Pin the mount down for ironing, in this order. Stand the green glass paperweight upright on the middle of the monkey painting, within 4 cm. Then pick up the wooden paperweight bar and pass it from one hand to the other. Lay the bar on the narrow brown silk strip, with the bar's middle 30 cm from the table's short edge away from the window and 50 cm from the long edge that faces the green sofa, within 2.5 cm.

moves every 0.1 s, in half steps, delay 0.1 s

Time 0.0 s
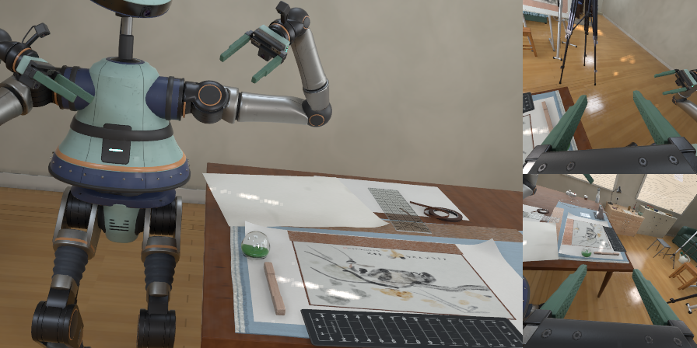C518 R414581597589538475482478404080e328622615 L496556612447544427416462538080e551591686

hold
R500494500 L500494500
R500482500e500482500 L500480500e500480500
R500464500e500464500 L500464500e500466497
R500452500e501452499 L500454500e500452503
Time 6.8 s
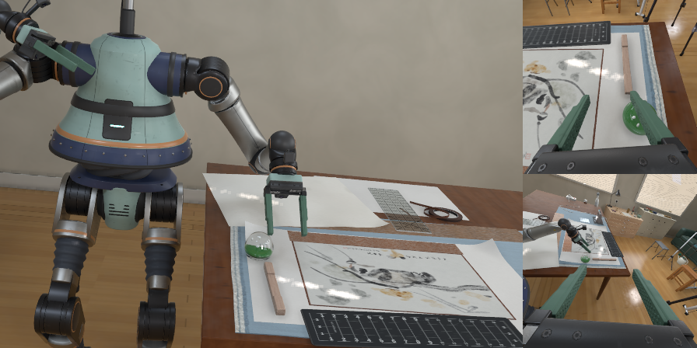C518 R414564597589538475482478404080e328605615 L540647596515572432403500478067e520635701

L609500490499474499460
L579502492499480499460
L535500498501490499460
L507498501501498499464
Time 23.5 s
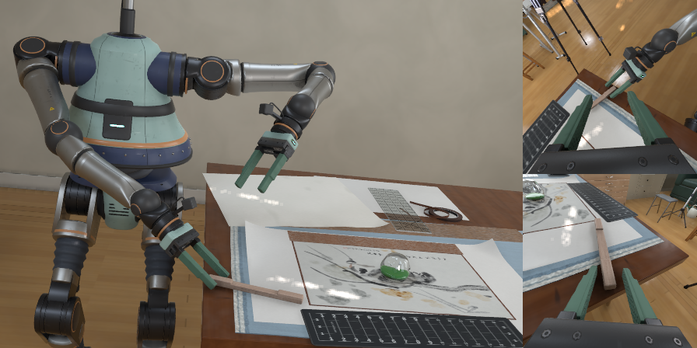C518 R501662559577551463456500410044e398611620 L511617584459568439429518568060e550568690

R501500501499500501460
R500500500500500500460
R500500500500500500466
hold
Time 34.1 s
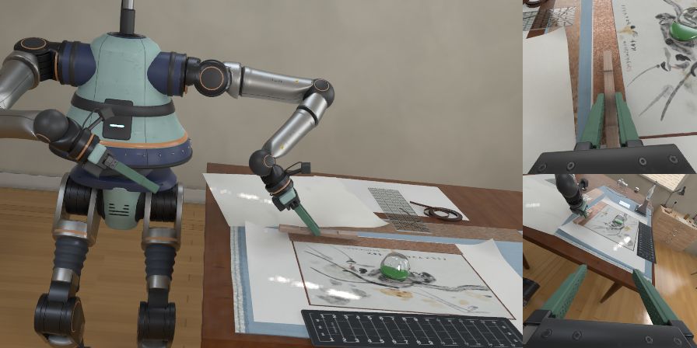C518 R460617569585550516532474409080e355600605 L560660638570571506509499400017e551580685

L500512500
L500512500
L500510500
L500512500
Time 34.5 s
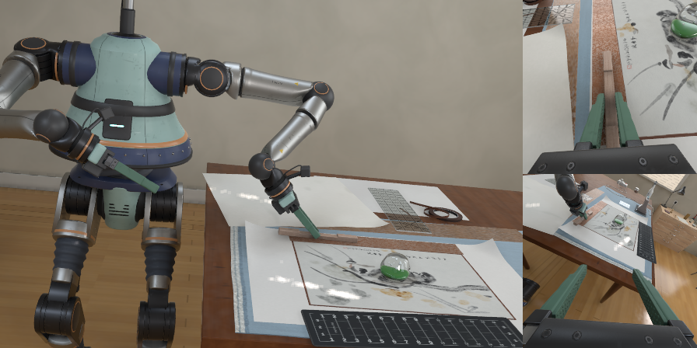C518 R460617569585550516532474409080e355600605 L560662638570571506509499400017e551581685

L500514500
L500500500
hold
hold
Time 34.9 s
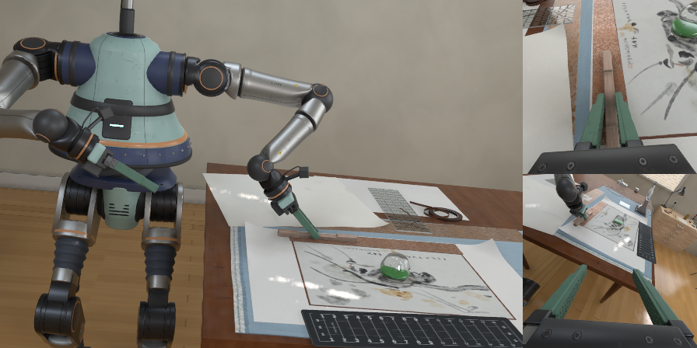C518 R460617569585550516532474409080e355600605 L560662638571571506509499400017e551582685

L500502500500500500500
hold
hold
hold
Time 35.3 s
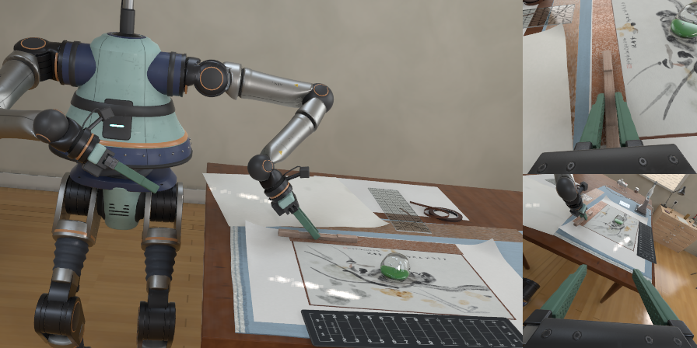C518 R460617569585550516532474409080e355600605 L560662638571570506509499400017e551582685

hold
hold
L500500500499500501510
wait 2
L500500500501500501500
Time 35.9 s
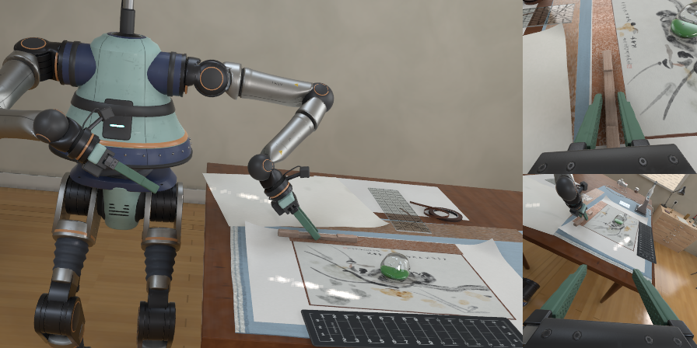C518 R460617569585550516532474409080e355600605 L560662638571571505509499400027e551582685

hold
L496488499
L489474500500500500513
L476456499
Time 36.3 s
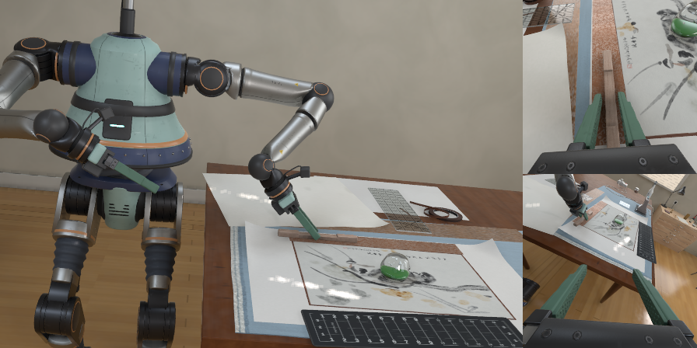C518 R460617569585550516532474409080e355600605 L560661638570571506509500400027e551581685

L463442495500500500530
L450436494
L443436496
L460458498
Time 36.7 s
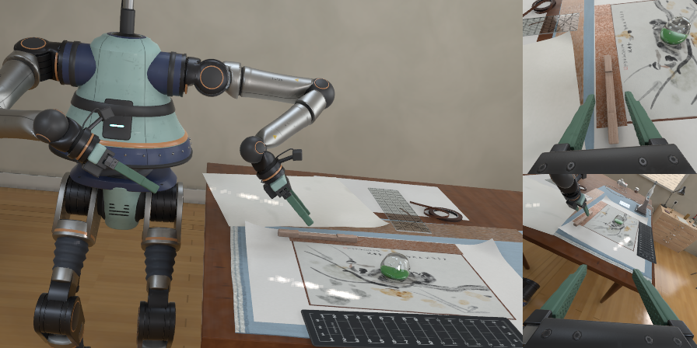C518 R460617569585550516532474409080e355600605 L552650637570571506509499400056e551579685

L484482499
hold
Le500500494
hold
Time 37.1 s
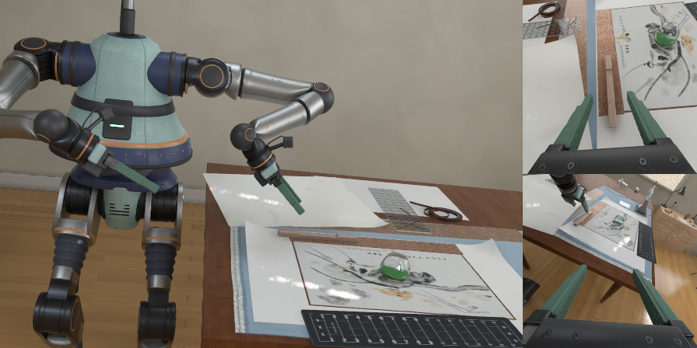C518 R460617569585550516532474409080e355600605 L546644637570571506509500400059e551582684

L501500499499500499500e501498496
L500500500e501494496
Le501494496
hold
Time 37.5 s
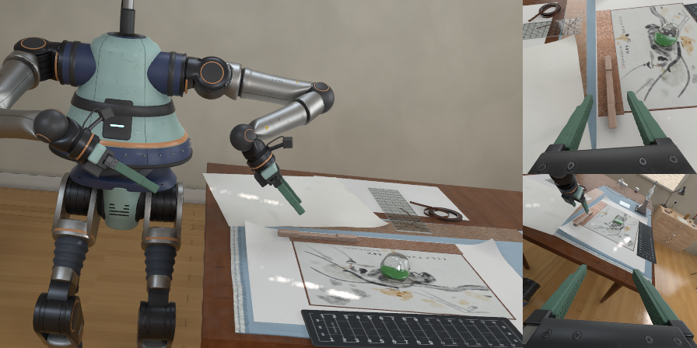C518 R460616569585550516532474409080e355600605 L547644637570571506509499400059e551581683

hold
hold
hold
Le501500499
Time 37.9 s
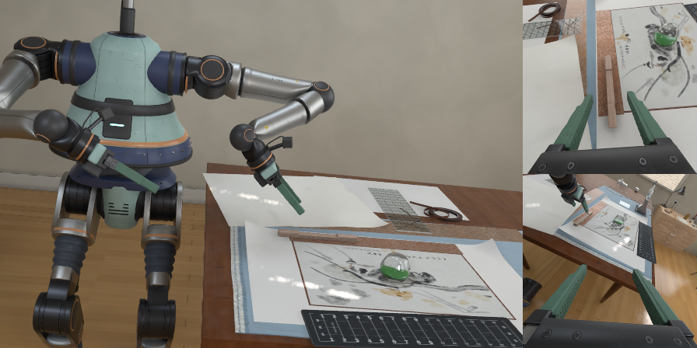C518 R460617569585550516532474409080e355600605 L546644637570571506509499400059e551581683

L501500499e501498499
Le501498499
L490488499500500500515e501500493
L469466498e502506480
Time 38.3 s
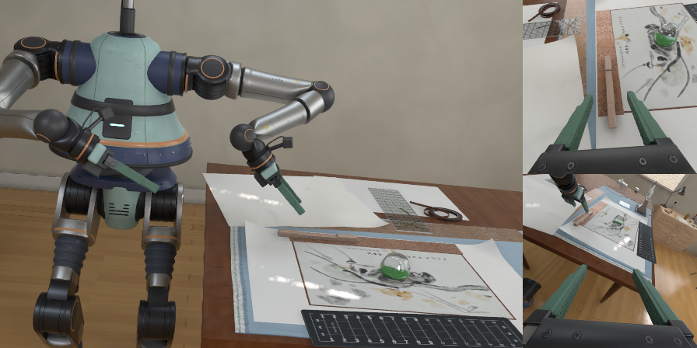C518 R460617569585550516532474409080e355600605 L546644637570571506509499400059e551580683

Re500504500 L462460497500500500520e499486466
Re500502500 L474474498e499474469
L484478499501500499500e501470470
Re500500500 L486478500e499466475
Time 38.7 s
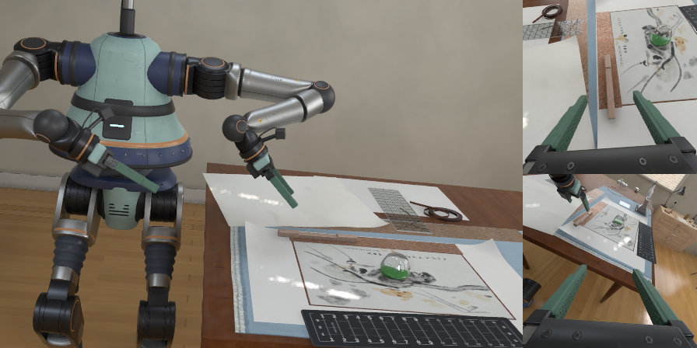C518 R460617569585550516532474409080e355600605 L541639636570571506509499400080e551580679

L490482502e497474483
Le497484492
hold
hold
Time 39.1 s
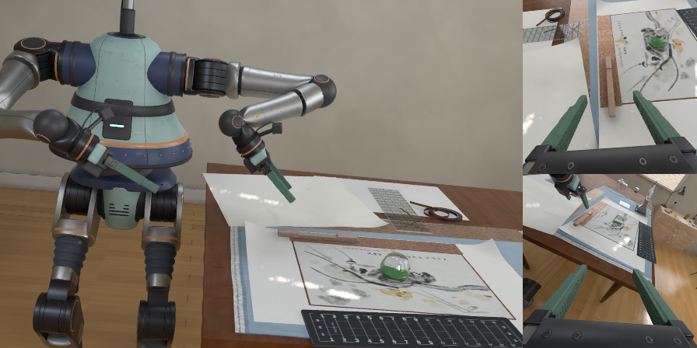C518 R460617569585550516532474409080e355600605 L539636637570571506509500400080e551575676

hold
hold
hold
hold
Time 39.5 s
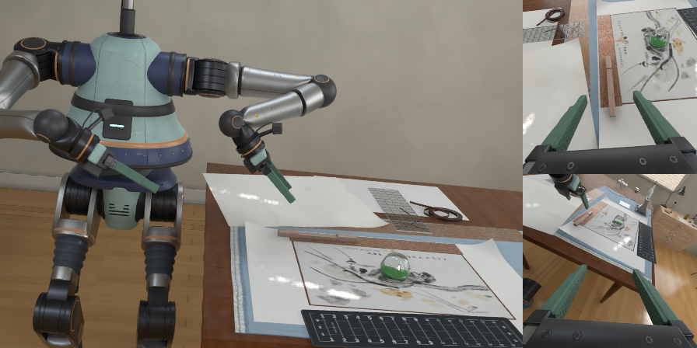C518 R460617569585550516532474409080e355600605 L539636637570571506509500400080e551575676

hold
hold
hold
hold
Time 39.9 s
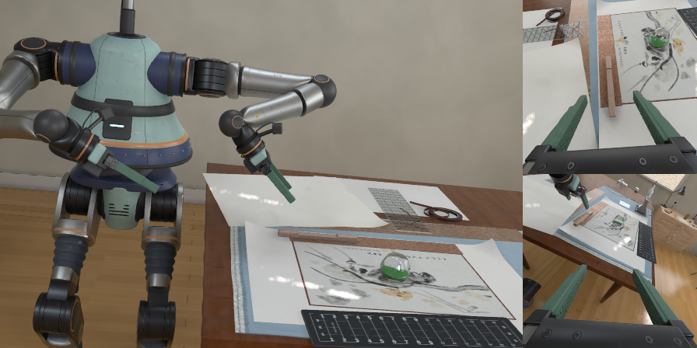C518 R460617569585550516532474409080e355600605 L539636637570571506509500400080e551575676

done
